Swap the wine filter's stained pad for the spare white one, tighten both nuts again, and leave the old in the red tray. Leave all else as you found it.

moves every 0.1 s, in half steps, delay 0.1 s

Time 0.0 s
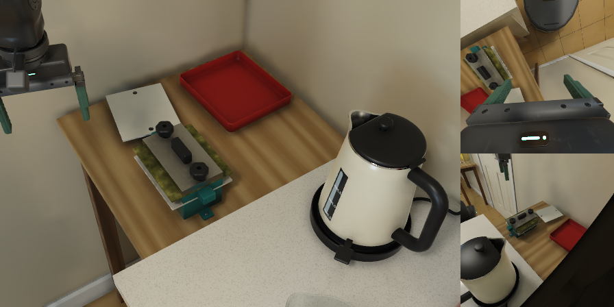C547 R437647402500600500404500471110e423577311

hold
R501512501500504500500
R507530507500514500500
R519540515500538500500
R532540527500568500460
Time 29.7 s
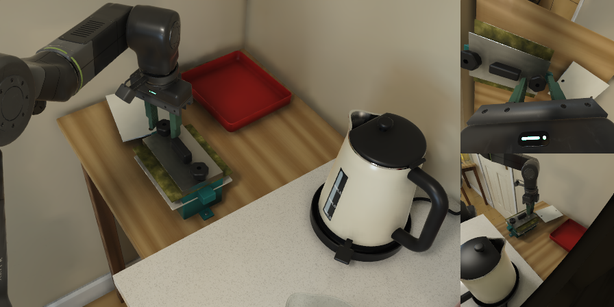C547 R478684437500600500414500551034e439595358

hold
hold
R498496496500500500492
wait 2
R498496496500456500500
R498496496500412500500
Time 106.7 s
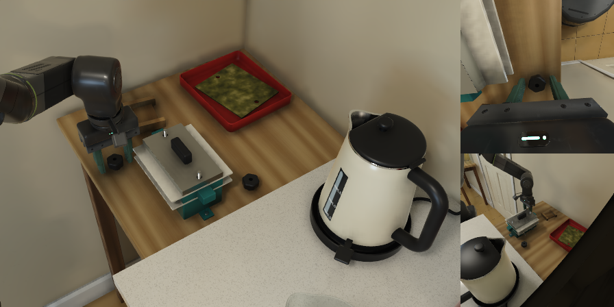C547 R451708434500600500416500446051e428596362

R499498499500500500475
hold
hold
hold
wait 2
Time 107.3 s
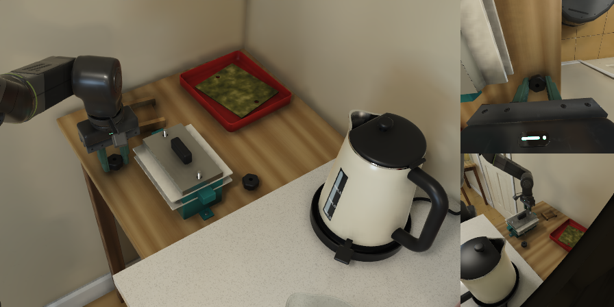C547 R451708434499600500416500446033e428596362

hold
R500498497501500499492
hold
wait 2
R499478499500496500500
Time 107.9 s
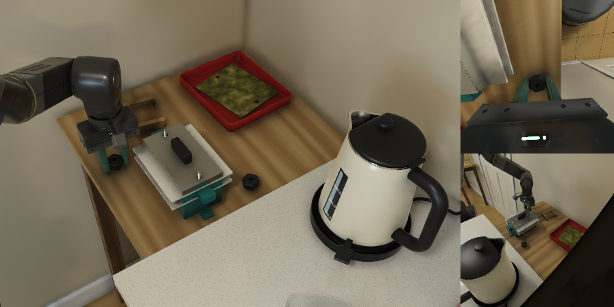C547 R451708434500600501416500446033e428596362

R499454499500488500500
R501434499500458500500
R507424498500426500500
R514422500500406500500
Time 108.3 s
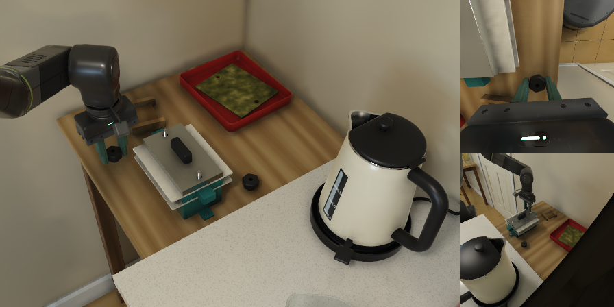C547 R451698434500600500430500428033e428592356

R524426501500398500500
R540436501500394500500
R554446504500392500500
R564458505500392500500
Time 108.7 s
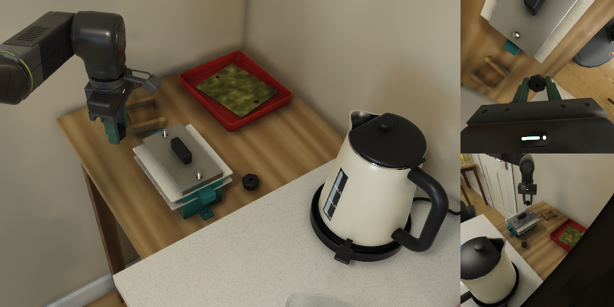C547 R458683435500600500500500400033e431591353

R567466505501396499500
R561470505501406499500
R552476502501418499500
R542492501500438500500
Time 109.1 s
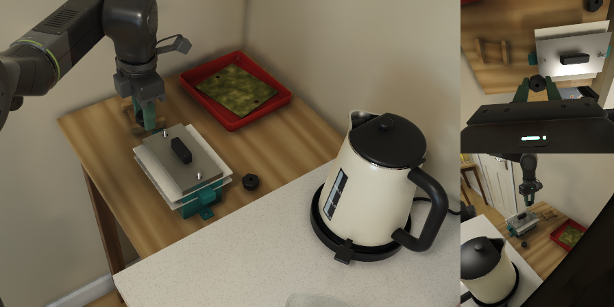C547 R472676436500600500567500426033e437592355

R533506500500456500500
R518518501500474500500
R506522500501488499500
R500514497
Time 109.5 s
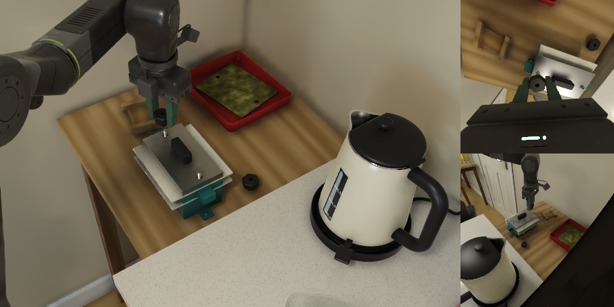C547 R478678437500600500586500448033e439594357

R498504496
hold
hold
R499504499
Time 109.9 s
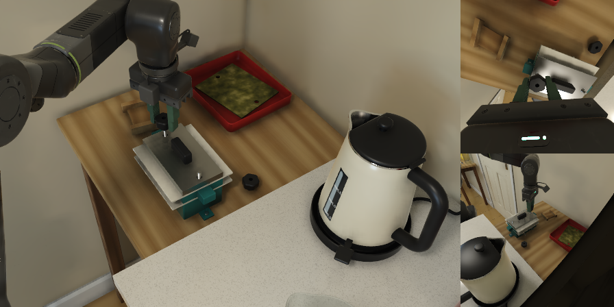C547 R479680437500600500586500449033e439594357

R499510499
R499514499
R499512499
R497506497
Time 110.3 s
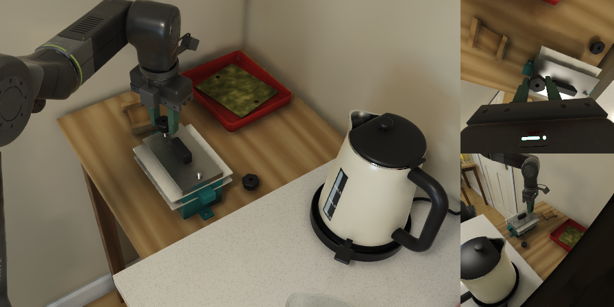C547 R479683437500600500586500449033e439595358

hold
hold
R500498497
hold
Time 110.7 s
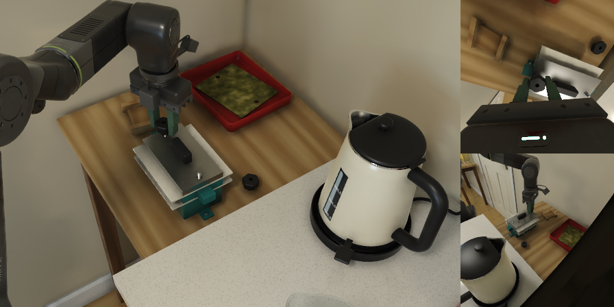C547 R478683437500600500586500449033e439595358

R500504497
R497508497500508500500
R497506497500550500500
R500502497500594500500
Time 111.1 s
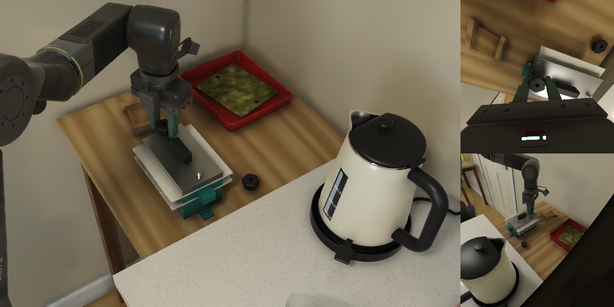C547 R478684437500600500577500436033e439595358

R500502497500614500500
R498502496500618500500
R498502496500618500500
R498502496500618500500
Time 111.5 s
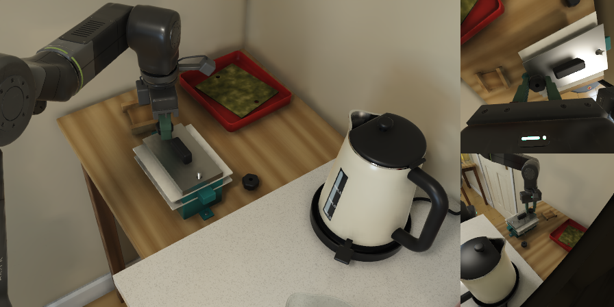C547 R479684437500600500502500400033e439595358

R498502496500620500500
R498502496500620500500
R498502496500618500500
R498502496500618500500
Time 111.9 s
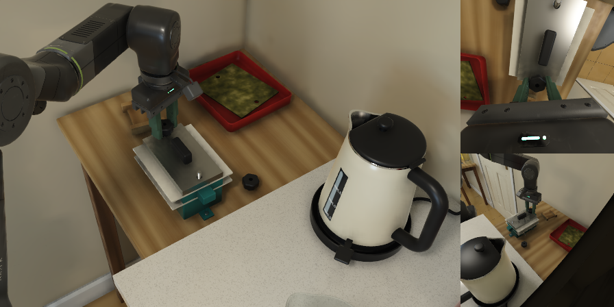C547 R478684437500600500424500435033e439595358

R498502496500620500500
R498502496500620500500
R498502496500618500500
R498502496500618500500
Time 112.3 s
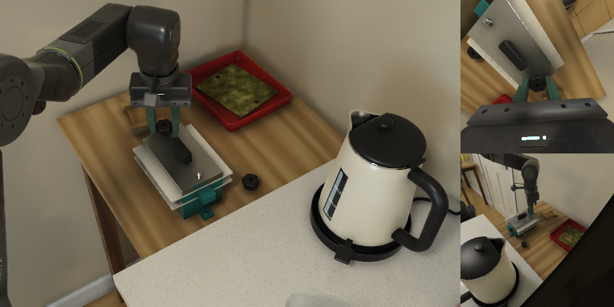C547 R478684437500600500402500518033e439595358

R497502497500620500500
R497502497500620500500
R497502497500618500500
R497502497500618500500
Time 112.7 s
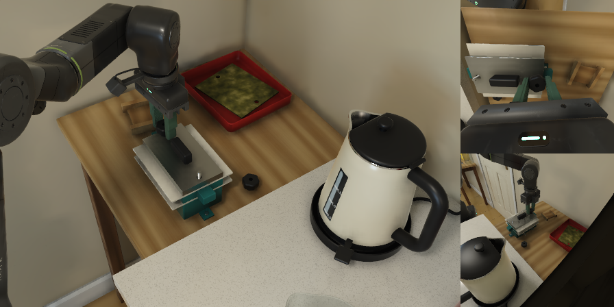C547 R478684437500600500452500588033e439595358

R497502497500620500500
R497502497500620500500
R497502497500618500500
R497500497500618500500
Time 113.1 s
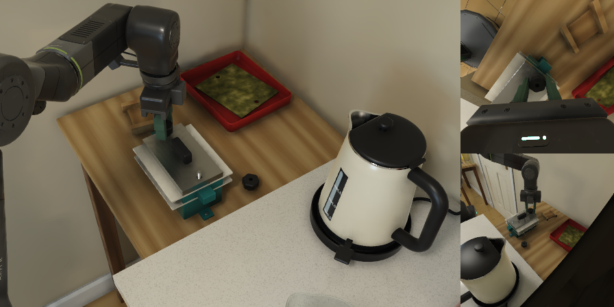C547 R478684437500600500537500593033e439595358

R499500499500620500500
R499500499500620500500
R499498499500618500500
R500498497500610500510
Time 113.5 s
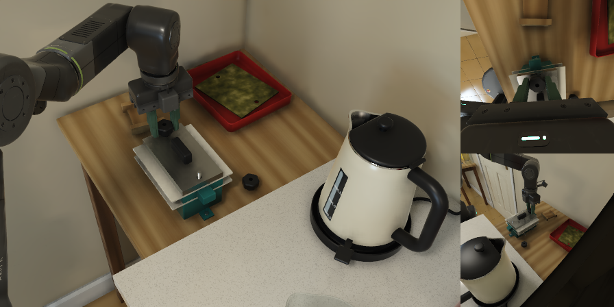C547 R478685437500600500596500529033e439595358

R500498497500568500500
R499498499500524500500
hold
R497498497500492500500
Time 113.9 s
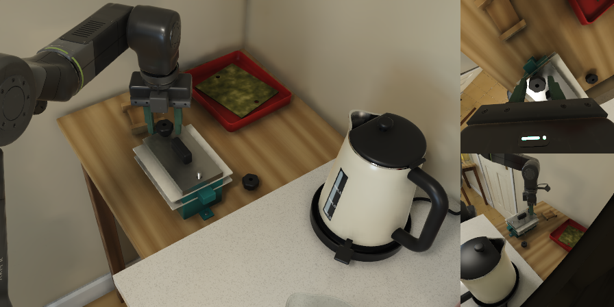C547 R478685437500600500600500499043e439595359

R498498496500450500500
R498496496500406500500
R498496496500388500500
R498498496500384500500
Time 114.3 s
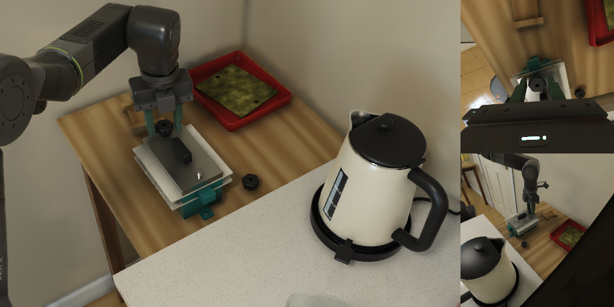C547 R478684437500600500584500554043e439595358

R500498497500382500500
R500498497501382501500
R498498496501382501500
R497498497500382500500
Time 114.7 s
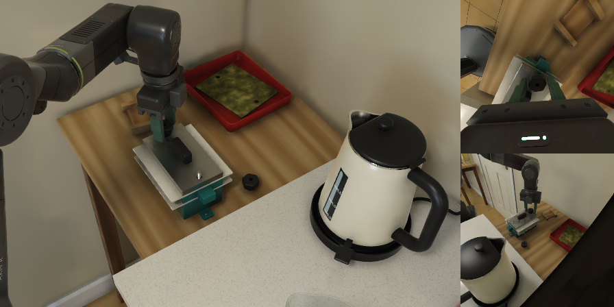C547 R478685437500600500511500599043e439595358

R499498499500382500500
R499498499500384500500
R500498497500384500500
R498498496500382500500
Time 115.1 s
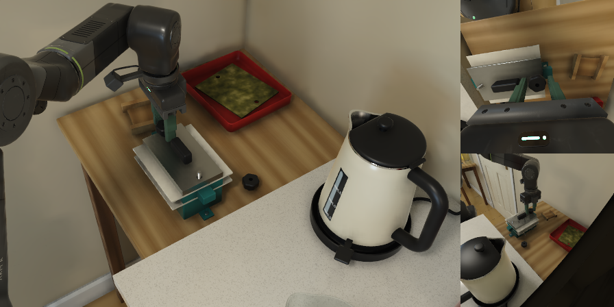C547 R478684437500600500431500572043e439595358

R498498496500382500500
R499498499500382500500
R499498499500382500500
R499498499501382501500
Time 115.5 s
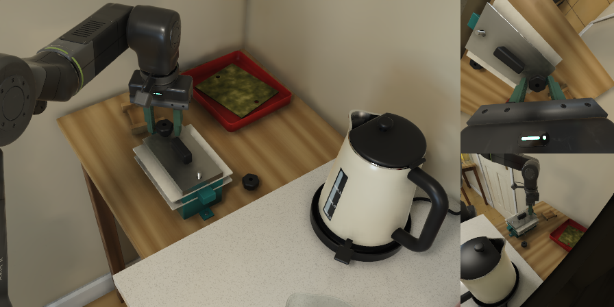C547 R478685437500600500400500491043e439595358

R498498496501384501500
R498498496501384499500
R497498497501382499500
R499496499500382500500
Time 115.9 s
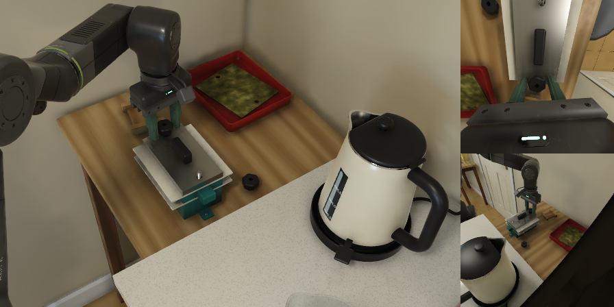C547 R478685437500600500444500417043e439595358

R500498497500382500500
R500498497500382500500
R499498499500384500500
R499498499500384500500
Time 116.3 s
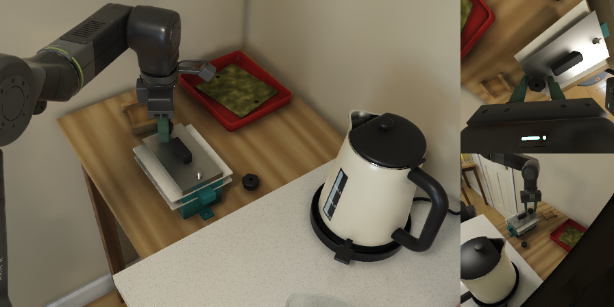C547 R478684437500600500528500404043e439595358

R497498497501382501500
R498498496501390501483
R498498496501432499500
R499498499501476499500
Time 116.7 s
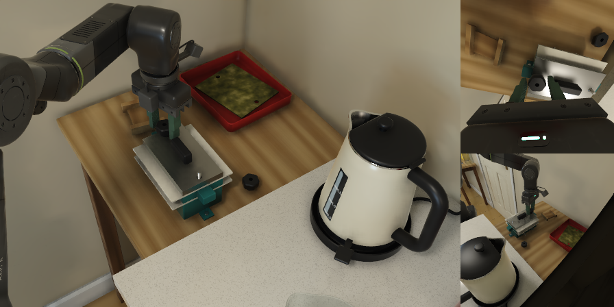C547 R478685437500600500585500447043e439595358

hold
hold
R499498499500500500500
R499498499500500500492
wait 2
R499498499500550500500
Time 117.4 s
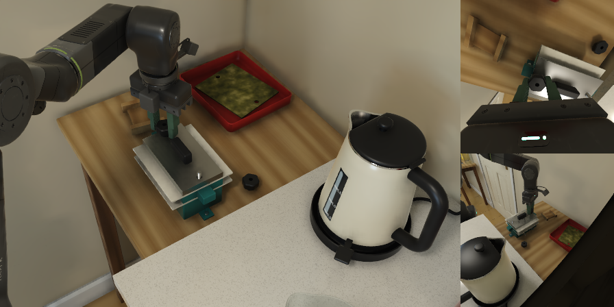C547 R478685437500600500586500449033e439595358

R499498499500598500500
R500498497500616500500
R500498497500618500500
R500498497500618500500
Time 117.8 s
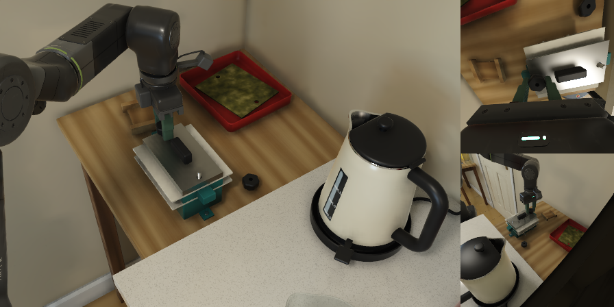C547 R478685437500600500523500403033e439595358

R500498497500618500500
R500498497500618500500
R500498497500616500500
R500498497500616500500
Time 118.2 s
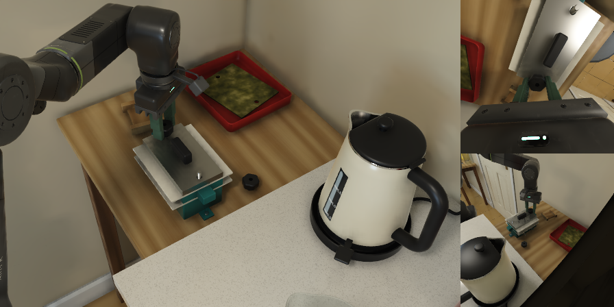C547 R478685437500600500439500420033e439595358

R498498496500618500500
R500498494500618500500
R500498494500618500500
R500498494500618500500
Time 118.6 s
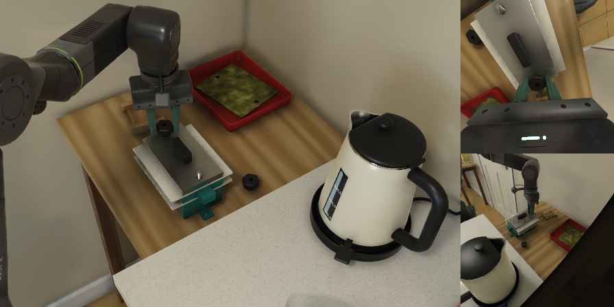C547 R478685437500600500400500497033e439595358

R498498496500618500500
R498498496500618500500
R497498494500618500500
R497498494500618500500
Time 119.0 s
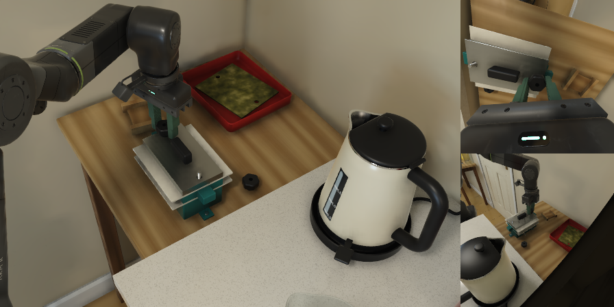C547 R479685437500600500434500575033e439595358

R497498494500618500500
R497498494500618500500
R497498497500616500500
R497498497500616500500
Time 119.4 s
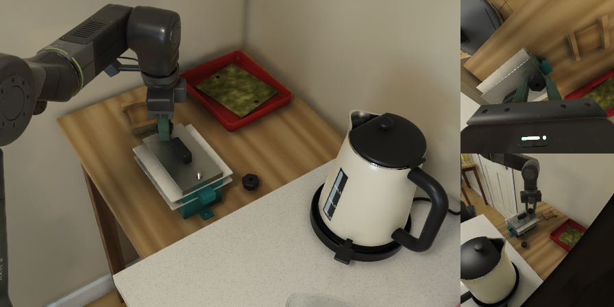C547 R479685437500600500517500599033e439595358

R497498497500618500500
R497498497500618500500
R497498497500618500500
R497498497500618500500
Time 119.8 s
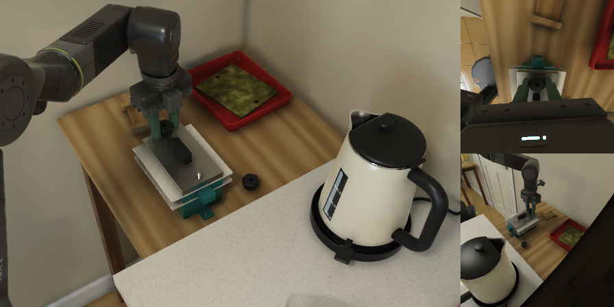C547 R479685437500600500587500549033e439595358

R497498497500610500510
R499498499500568500500
R499498499500524500500
hold
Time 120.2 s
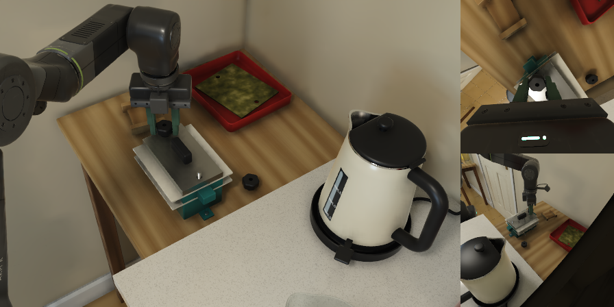C547 R478685437500600500600500499034e439595358

hold
hold
R498498496500492500500
R500498497500450500500
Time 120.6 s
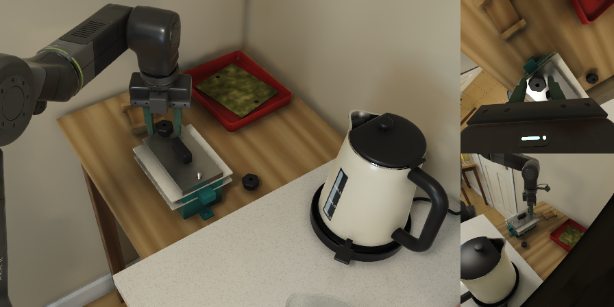C547 R478685437500600500600500501043e439595358

R499498499500406500500
R499498499500388500500
R498498496501384501500
R498496496501382501500
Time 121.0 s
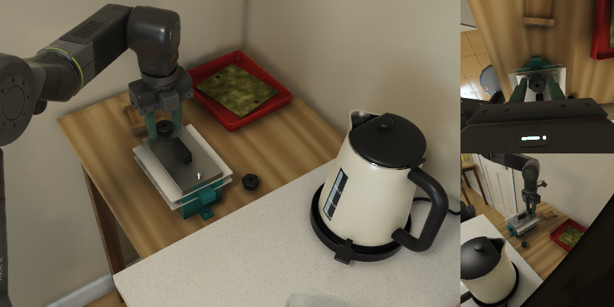C547 R478685437500600500571500571043e439595358

R500498497500382500500
R499498499501382499500
R499498499500382500500
R497496497500382500500
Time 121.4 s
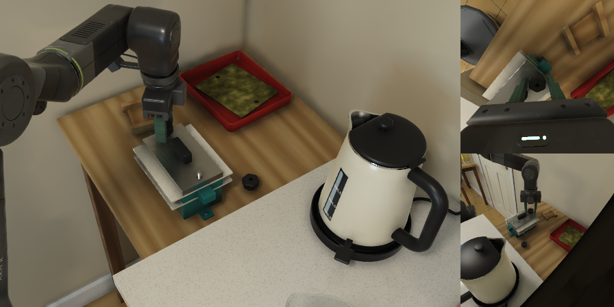C547 R478685437500600500489500599043e439595358

R499498499500384500500
R498498496500384500500
R498498496500382500500
R500498497500382500500
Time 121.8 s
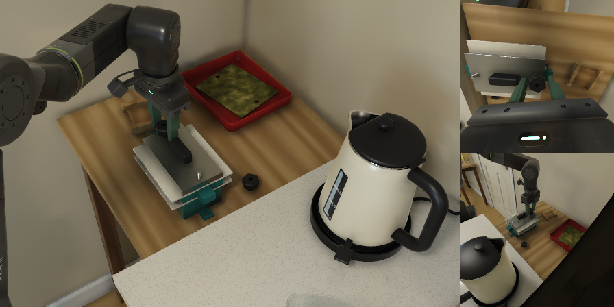C547 R478685437500600500416500555043e439595358

R499498499500382500500
R499498499500382500500
R497498497500382500500
R498498496500384500500
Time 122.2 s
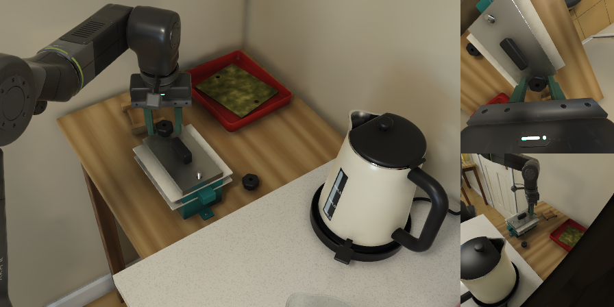C547 R478685437500600500405500470043e439595358

R500498497500384500500
R500498497501382501500
R497498497501382501500
R497496497501382499500
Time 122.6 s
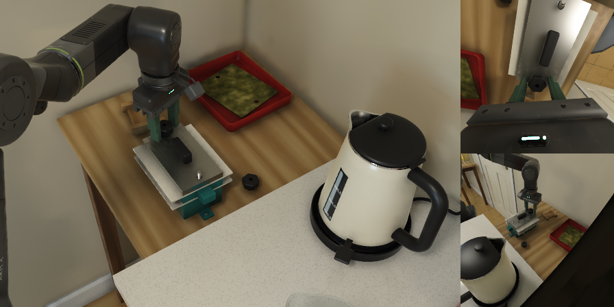C547 R478685437499600500463500407043e440595358

R499496499501382499500
R500498497500384500500
R500500497500384500500
R499498499500382500500
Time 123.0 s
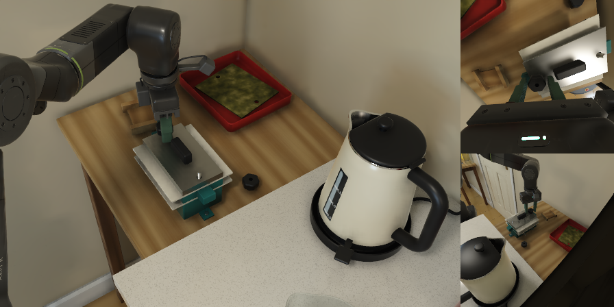C547 R478685437500600500548500412043e439595358

R497496497500390500483
R497498497500432500500
R500498497500476500500
hold
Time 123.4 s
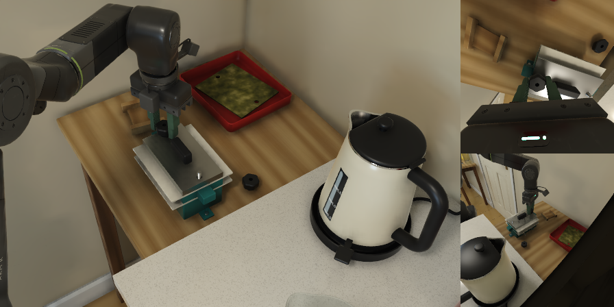C547 R478685437500600500586500449033e439595358

hold
R499498499501500499492
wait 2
R499498499500550500500
R499498499500600500500
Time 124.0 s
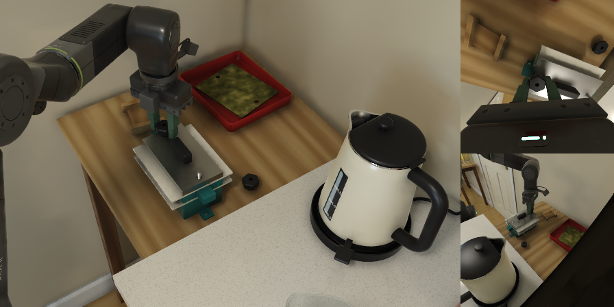C547 R478685437500600500578500437033e439595358

R500498497501616499500
R500498497501616499500
R500498497500618500500
R500498497500618500500
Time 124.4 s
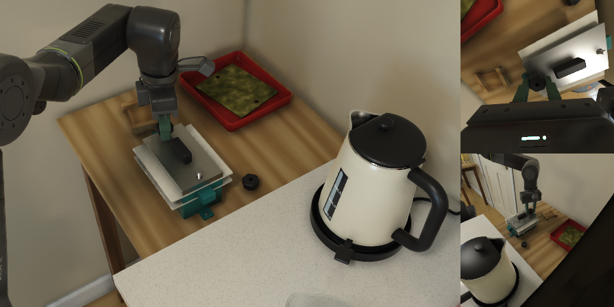C547 R478685437500600500501500400033e439595358

R500498497500618500500
R500498497500618500500
R500498497500618500500
R498498496500618500500
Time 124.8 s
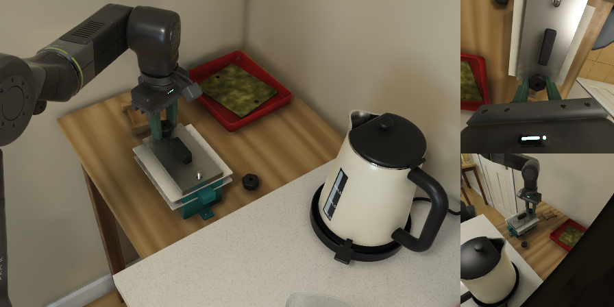C547 R478685437500600500423500436033e439595358

R498498496500618500500
R498498496500618500500
R498498496500616500500
R498498496500616500500
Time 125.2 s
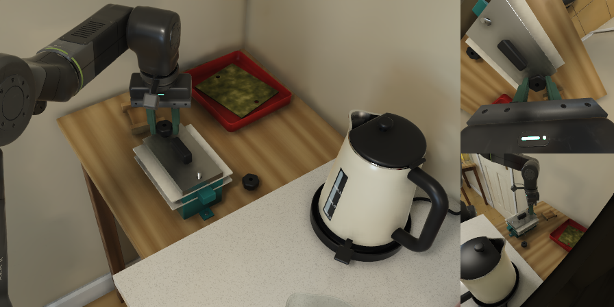C547 R478685437500600501402500519033e439595358

R498498496500618500500
R498498496499618501500
R498498496499618501500
R498498496500618500500
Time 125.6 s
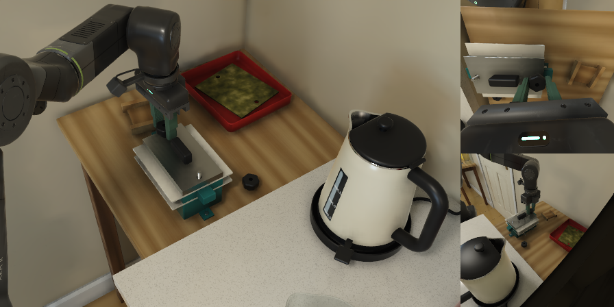C547 R479685437500600500452500588033e439595358

R498498496500618500500
R497498497500618500500
R497498497500618500500
R497500497500618500500
